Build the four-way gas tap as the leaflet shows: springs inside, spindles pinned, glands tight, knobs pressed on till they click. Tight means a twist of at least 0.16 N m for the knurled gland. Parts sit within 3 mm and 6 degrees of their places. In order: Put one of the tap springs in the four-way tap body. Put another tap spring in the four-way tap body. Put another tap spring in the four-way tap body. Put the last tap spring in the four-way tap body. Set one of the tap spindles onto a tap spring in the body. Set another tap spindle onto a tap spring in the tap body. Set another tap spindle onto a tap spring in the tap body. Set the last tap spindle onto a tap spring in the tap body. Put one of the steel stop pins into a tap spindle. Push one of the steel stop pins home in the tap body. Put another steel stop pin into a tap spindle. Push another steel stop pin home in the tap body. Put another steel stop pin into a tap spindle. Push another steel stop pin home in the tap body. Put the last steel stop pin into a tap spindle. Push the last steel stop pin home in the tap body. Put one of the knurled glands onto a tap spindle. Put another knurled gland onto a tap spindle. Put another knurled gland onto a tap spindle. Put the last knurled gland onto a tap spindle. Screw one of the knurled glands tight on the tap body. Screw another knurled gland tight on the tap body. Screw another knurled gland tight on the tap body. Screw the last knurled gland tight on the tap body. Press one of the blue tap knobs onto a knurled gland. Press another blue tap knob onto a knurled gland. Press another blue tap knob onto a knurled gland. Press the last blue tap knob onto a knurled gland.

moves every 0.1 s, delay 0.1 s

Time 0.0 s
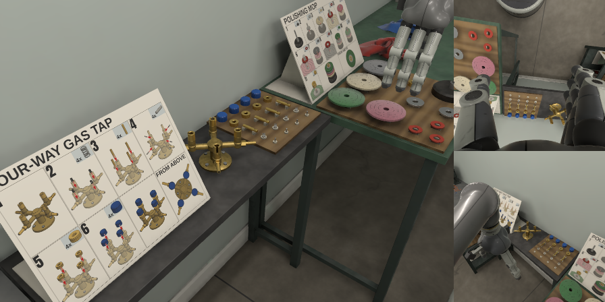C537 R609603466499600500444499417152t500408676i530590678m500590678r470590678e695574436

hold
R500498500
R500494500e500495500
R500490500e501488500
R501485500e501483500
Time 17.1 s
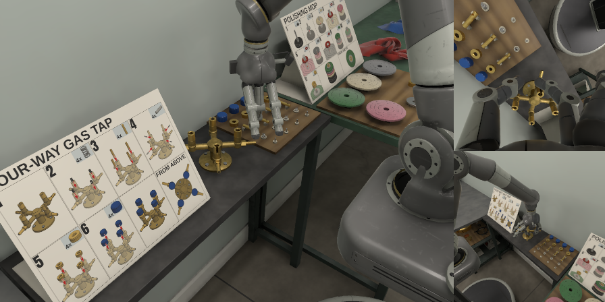C537 R523647489499600499523499403020t500477676i530625657m500521678r470625657e573517429

R519516523
R516514520e507508518
R513511515
R509507509e507504510
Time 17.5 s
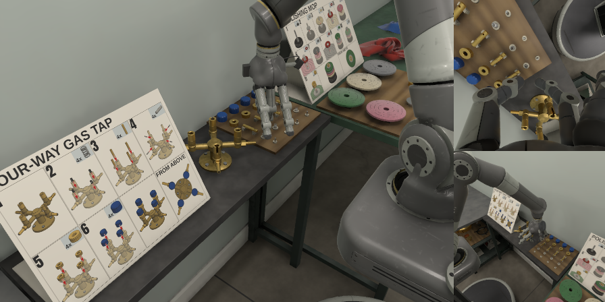C537 R531654498499600499523499403020t500477676i530625657m500521678r470625657e575521437

R504503504
hold
hold
hold
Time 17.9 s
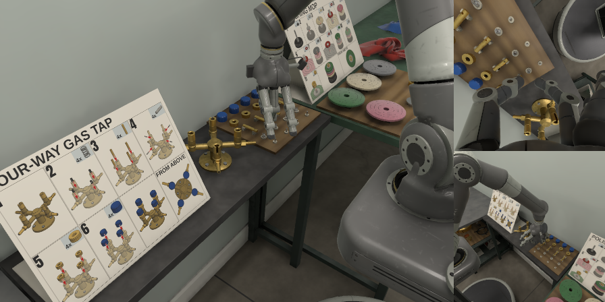C537 R532654499499600499523500403020t500477676i530625657m500521678r470625657e577521438

hold
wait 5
R499504501499500500500t500501500m500499500
R498509501498500499500e501507512
R498514501496500499500t500505498i500498502m500492497r500498502
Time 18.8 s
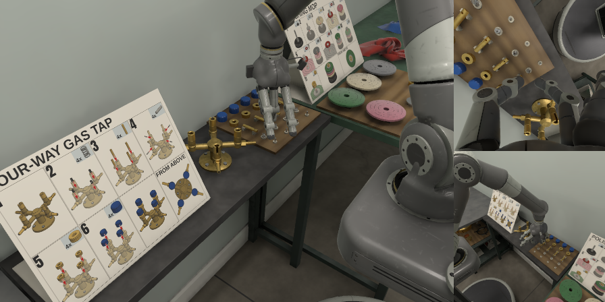C537 R532656499499600498523499403019t500478676i530625657m500520678r470625657e577523441

R499517502496500499500t500501500i500500501m500499500r500500501e503513520
R499517501497500500500t500506498i500498502m500490497r500498502
R500514501t500511496i500493506m500484494r500493506e504509513
R500510500500500500500t500499501i500501499m500502501r500501500
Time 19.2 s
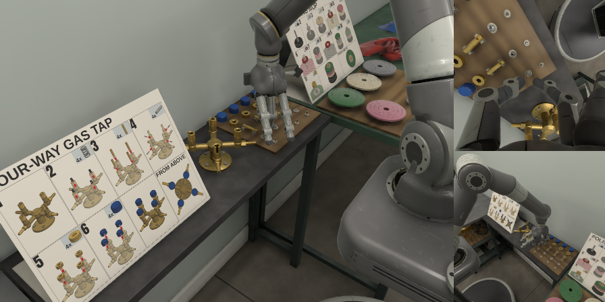C537 R531663500500600493523493403009t500481675i530623658m500514676r470623658e578528448

R500506500e504504507
R499503500i500504496
R500501500t500497501
hold
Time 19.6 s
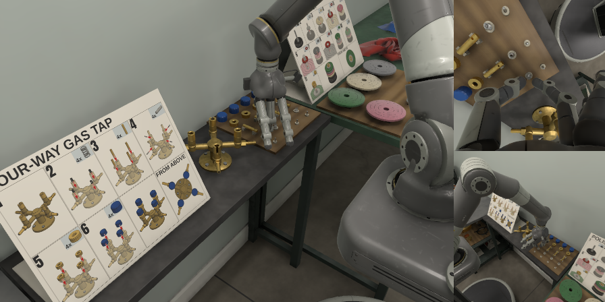C537 R531665500500600493523493403013t500480676i530624657m500517678r470624657e579529450

hold
hold
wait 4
R500502500
R500504499
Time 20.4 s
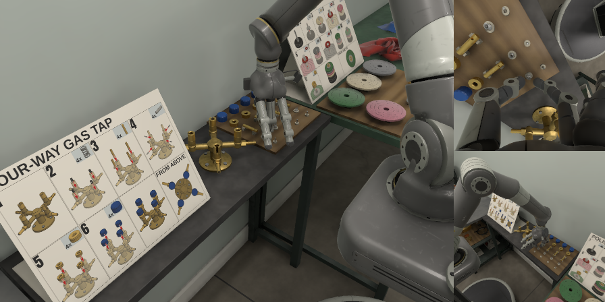C537 R531665500500600493523493403015t500480676i530624657m500518678r470624657e579529450

R500506499
R500507500
R500507500
R500506500
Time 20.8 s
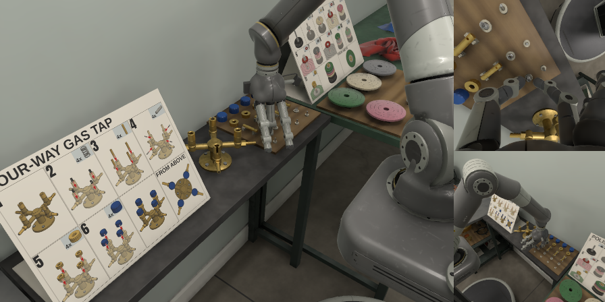C537 R531668500500600493523493403015t500480676i530624657m500518678r470624657e578530452

R500504499
R500503499
hold
hold
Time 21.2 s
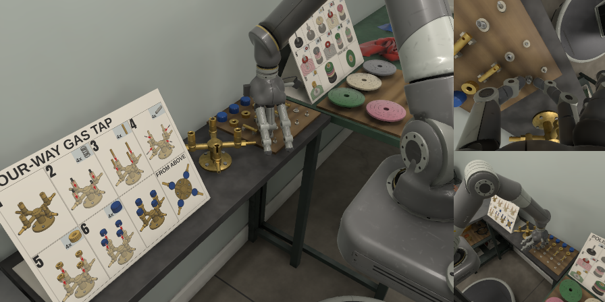C537 R531670499500600493523493403015t500480676i530624657m500518678r470624657e578531452

hold
Rt500505500m500495500
hold
Rt500505500m500495500
Rt500505500m500495500
Rt500501500m500499500
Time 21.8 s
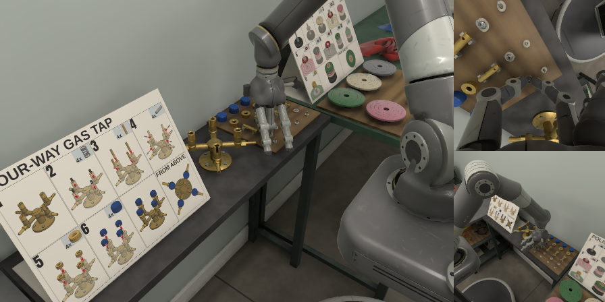C537 R531670499500600493523493403006t500484676i530624657m500514678r470624657e578531452

Rt500503498i500499502m500494497r500498502
Rt500505497i500495504m500491495r500493506
Ri500493506m500491496
Rt500506498i500493506r500492506
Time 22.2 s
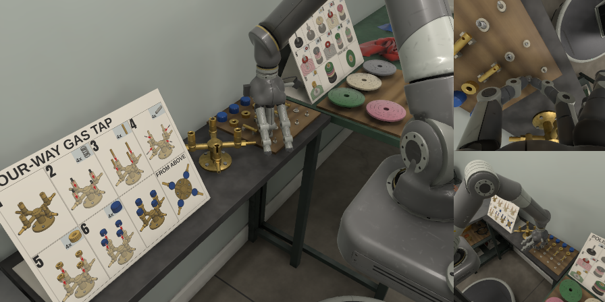C537 R531670499500600493523493403004t500485675i530620660m500512677r470619661e578531452

Ri500492506r500492506
Ri500492506r500492506
Ri500492506r500492505
Ri500492505r500492505
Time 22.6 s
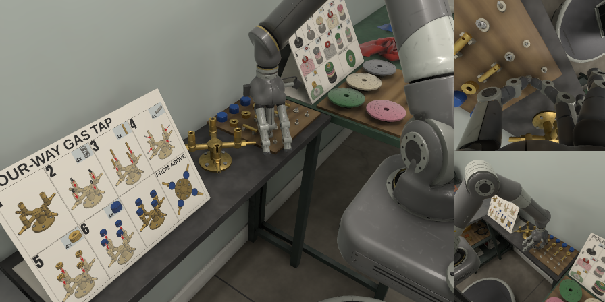C537 R531670499500600493523493403004t500485675i530612667m500513678r470611668e578531452

Ri500492505r500492505
Ri500492505r500492505
Ri500492505r500492505
Ri500492504r500493503
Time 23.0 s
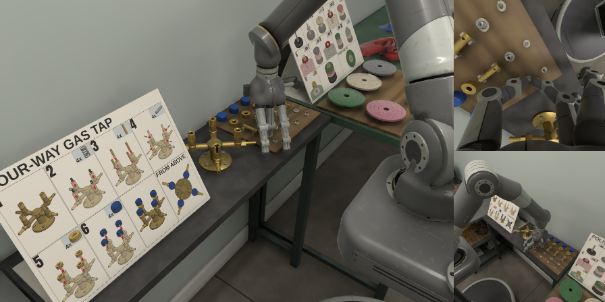C537 R531670499500600493523493403004t500485675i530603673m500513678r470601674e578531452

hold
R500497500
R500489500i500497501r500498501
R501480500
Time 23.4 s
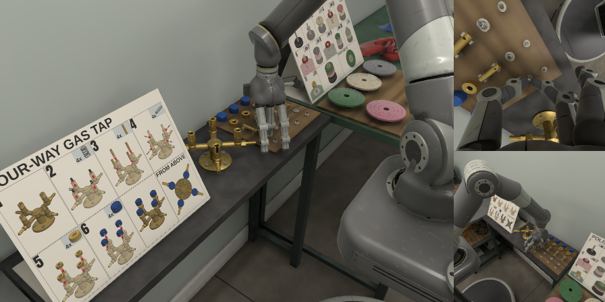C537 R531668500500600493523494403004t500485675i530596676m500513678r470596675e578530451

R503471500
R501467500
R496468498
R490472496
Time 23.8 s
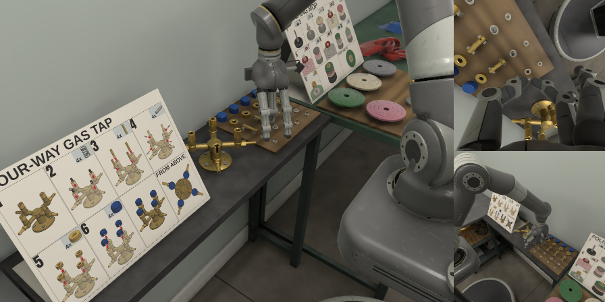C537 R531654499500600494523494403004t500485675i530595676m500513678r470595676e581524444

R482476495
R475479493
R472481491
R471483490499498500500
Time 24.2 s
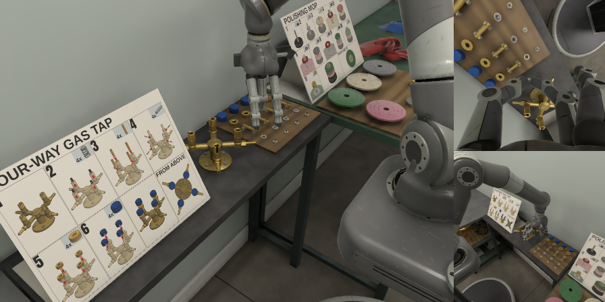C537 R521644496500600494523494403004t500485675i530595676m500513678r470595676e578522440

R471486489499496500500
R471491487500494500500
R471495485500491500500
R471497483500487500500
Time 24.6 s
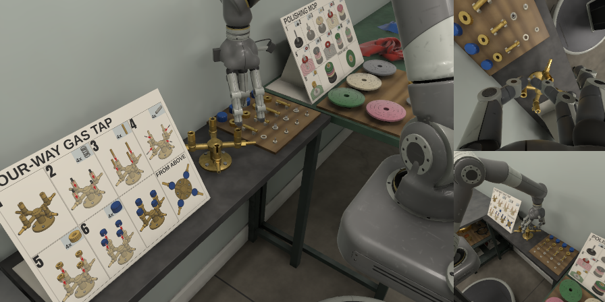C537 R508639490501600493532493406004t500485675i530595676m500513678r470595676e573523440

R471499482500485500500
R471500481500485500500
R471501481500485500500
R471501482500485501500e492510509
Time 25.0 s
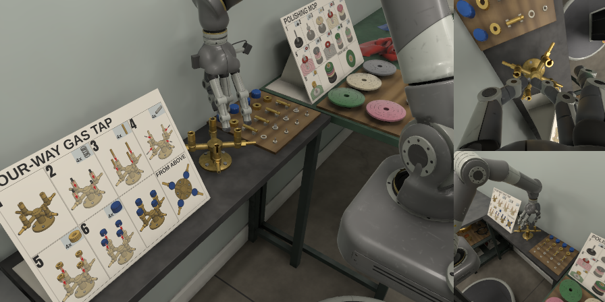C537 R495639482503600494553493416004t500485675i530595676m500513678r470595676e567525440

R471501481500485501500e498514518
R474501483500487500500e496515519
R478505486500491500500
R484509490500495501500
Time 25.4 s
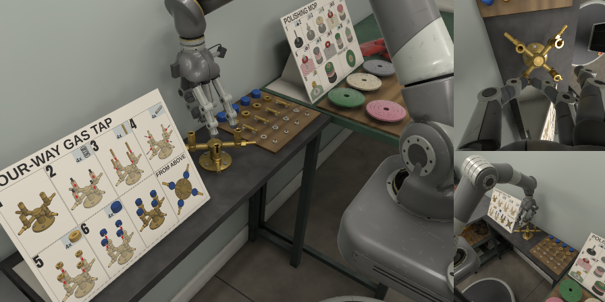C537 R483641475504600494569493428004t500485675i530595676m500513678r470595676e564531447

R490510493
R495508496500500500500
R498504498
hold
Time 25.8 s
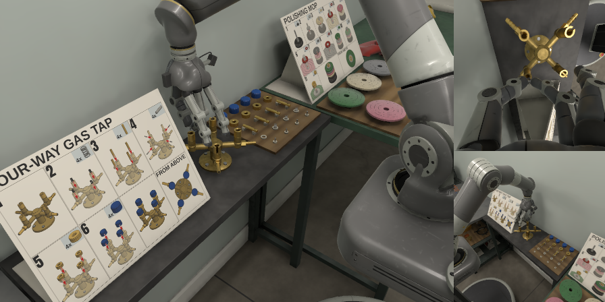C537 R480644472505600494570493429004t500485675i530595676m500513678r470595676e562533447

hold
hold
hold
R500500500
hold
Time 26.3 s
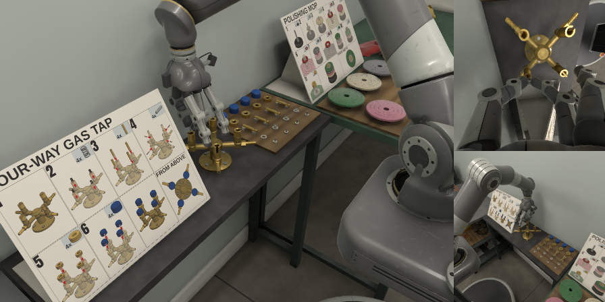C537 R480644472504600494570493429004t500485675i530595676m500513678r470595676e562533447

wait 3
R500501501
R500502501
R500503501
R500503501
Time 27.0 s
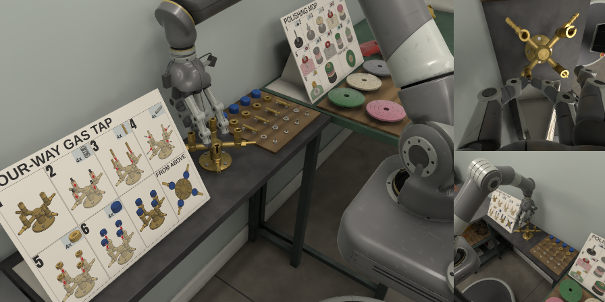C537 R480645473504600494570493429004t500485675i530595676m500513678r470595676e562533448

R500503501
R500503501
R500503500
R500503500
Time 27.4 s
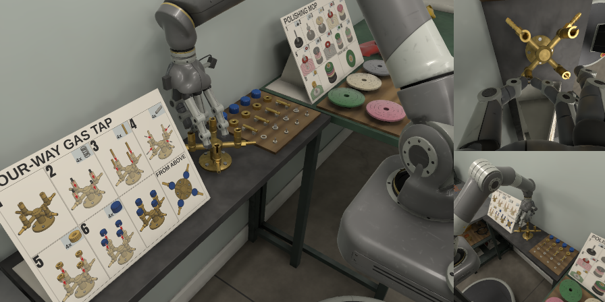C537 R480646473504600494570493429004t500485675i530595676m500513678r470595676e561534448

R500503500
R500503500
hold
hold
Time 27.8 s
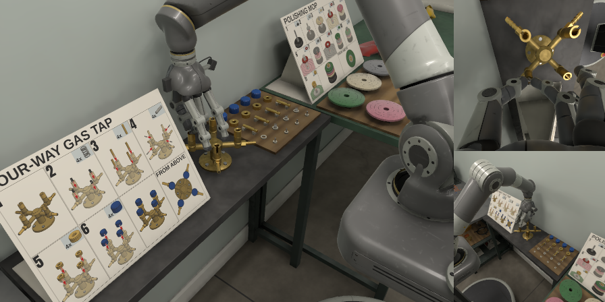C537 R480647473504600494570493429004t500485675i530595676m500513678r470595676e561534449

hold
hold
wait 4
Rt500504499m500495499
Rt500501500m500499500
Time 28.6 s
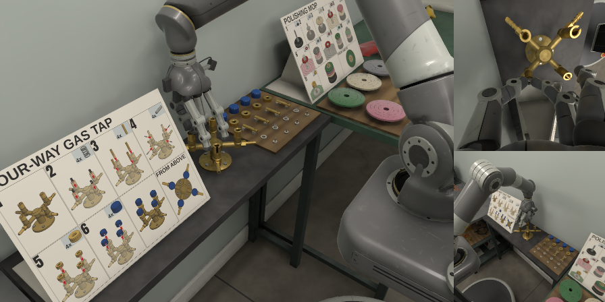C537 R480647473504600494570493429004t500485676i530595676m500513678r470595676e561534449

Rt500499500m500501500
Rt500497500m500502500
Rt500496499m500503499
Rt500497500
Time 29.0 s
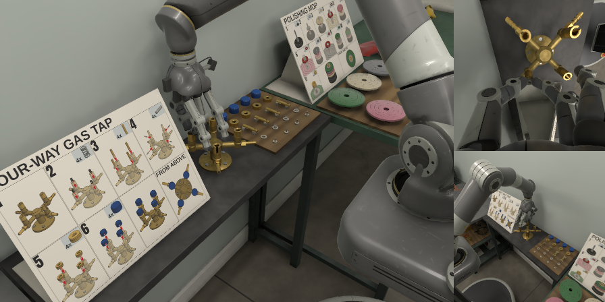C537 R480647473504600494570493429009t500483676i530595676m500515678r470595676e561534449

Ri500507497r500507497
Ri500518490m500502500r500517491
Rt500499500i500520488r500523486
Rt500499500i500518488r500520486
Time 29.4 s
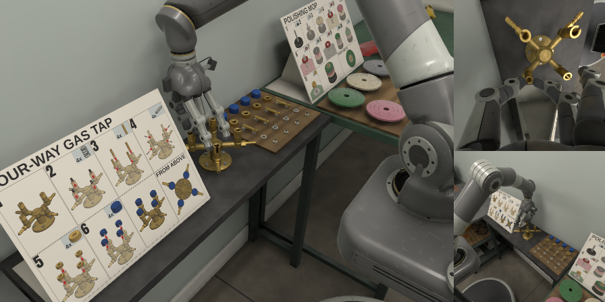C537 R480647473504600494570493429013t500481676i530609669m500517677r470609669e561534449

Ri500514490
Ri500510492r500508493
Ri500506495r500505496
hold
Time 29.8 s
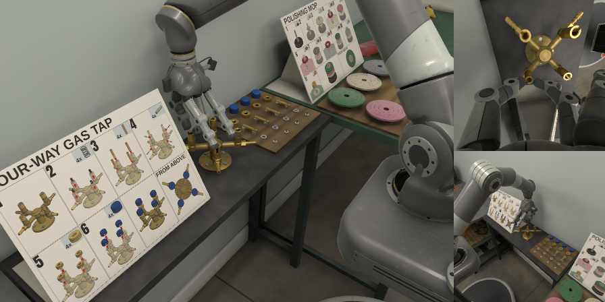C537 R480647473504600494570493429014t500480676i530623659m500518678r470623658e561534449

R500497500
R500493500i500501499
R500490500
R500489500
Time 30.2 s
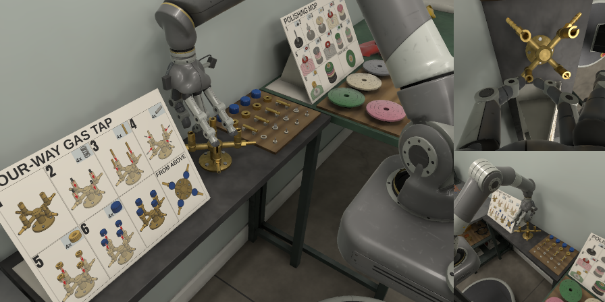C537 R480645473504600494570493429014t500480676i530624657m500518678r470624657e562533448

R500491500r500500499
R500494500
Rr500501499
hold
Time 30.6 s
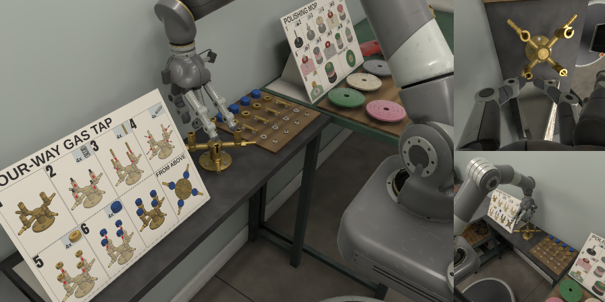C537 R480642473504600494570493429014t500480676i530624657m500518678r470624657e562532447

hold
hold
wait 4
R508499504500504500500
R517498509500507500500
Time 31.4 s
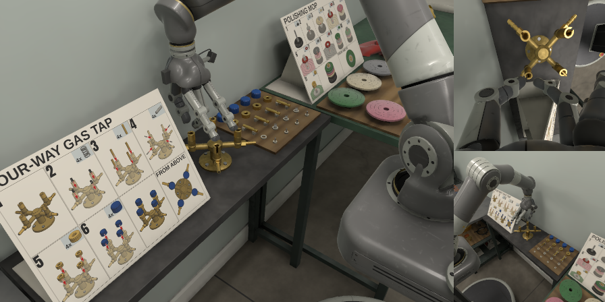C537 R480642473504600494569493428014t500480676i530624657m500518678r470625657e563532447

R525496514500511501500
R531496518500514501500
R534496519500515500500
R534497520500514499500
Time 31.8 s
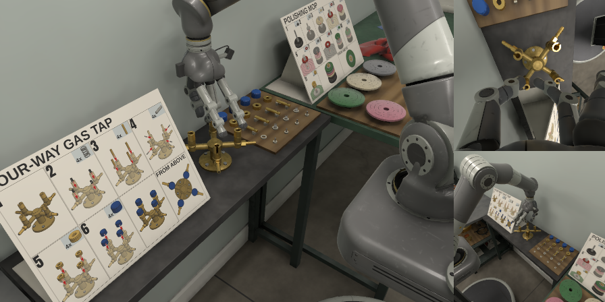C537 R492640480502600494555494417014t500480676i530624657m500518678r470625657e572527445

R534500520500511499500
R534503521500509500500
R533506522500509500500
R532508522500508500500
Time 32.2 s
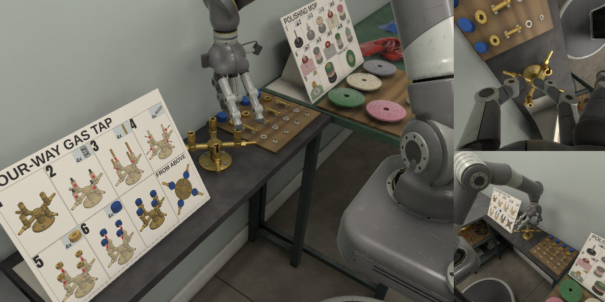C537 R508641489501600494540494408014t500480676i530625657m500518678r470625657e579525445

R532508522500507500500
R533508523500506500500
R533508523500506500500e516504508
R532510522500506499500
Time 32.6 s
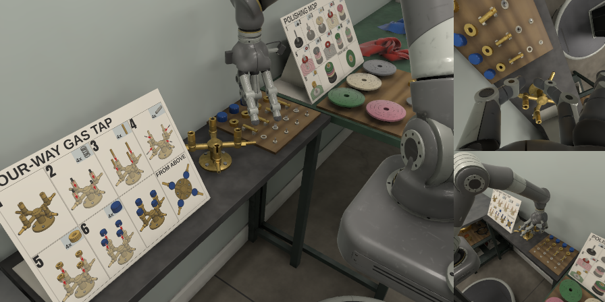C537 R522645499500600494530494405014t500480676i530625657m500518678r470625657e586526447

R530515520500505499500
R526520518500503500500
R524525517
R521528515
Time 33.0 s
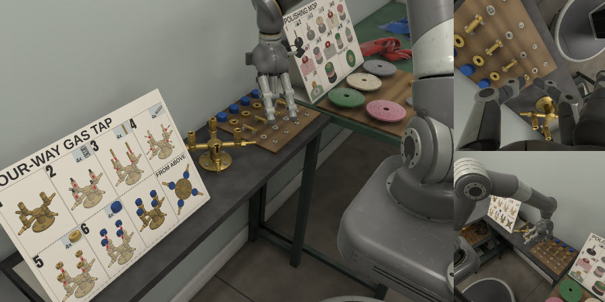C537 R535652508500600493523493403014t500480676i530625657m500518678r470625657e590530453

R514529509
R506526504
R502520501
R500514500
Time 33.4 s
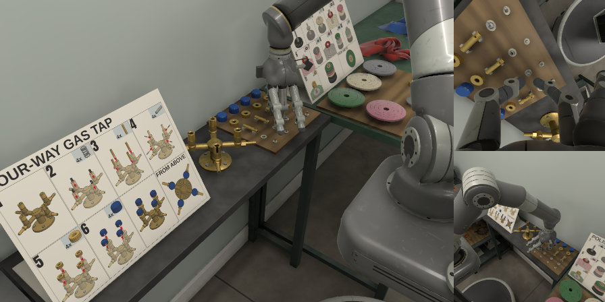C537 R540665512500600493523493403014t500480676i530625657m500518678r470625657e591535458

R500508499
hold
hold
hold
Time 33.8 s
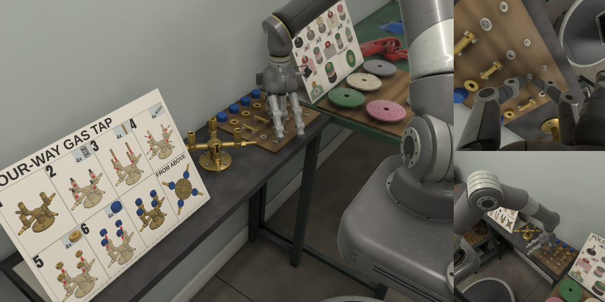C537 R540667512500600493523493403014t500480676i530625657m500518678r470625657e591536459

hold
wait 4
R500501500500501500500
R500502501
R500504501
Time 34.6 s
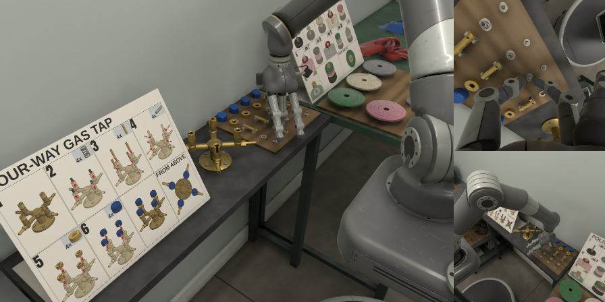C537 R540668512500600493523493403014t500480676i530625657m500518678r470625657e591536459

R501505500
R501504499
R501503499
R500503500
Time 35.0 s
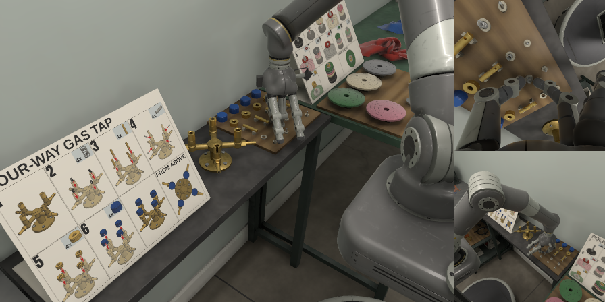C537 R541670512500600493523494403014t500480676i530625657m500518678r470625657e590537460

R500502500
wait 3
Rt500505500m500496500
hold
hold
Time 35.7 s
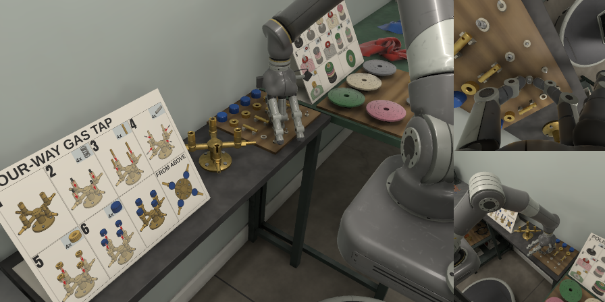C537 R541670512500600493523493403011t500482676i530625657m500516678r470625657e590537460

Rt500505500m500496500
Rt500501500m500499500
Rt500502499i500498502m500495498r500497502
Rt500504497i500493506m500491496r500493506
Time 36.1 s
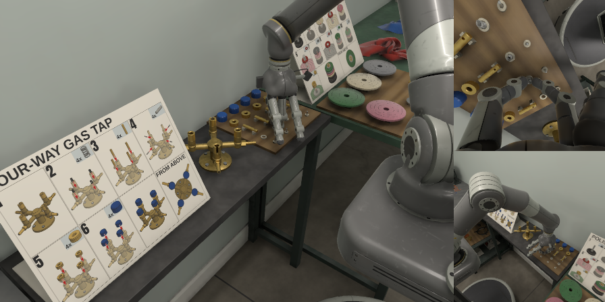C537 R541670512500600493523493403006t500485676i530625657m500515678r470625657e590537460

Rm500492497r500493506
Rt500506498i500492506m500492497r500492506
Ri500492506r500492506
Ri500492506r500492506
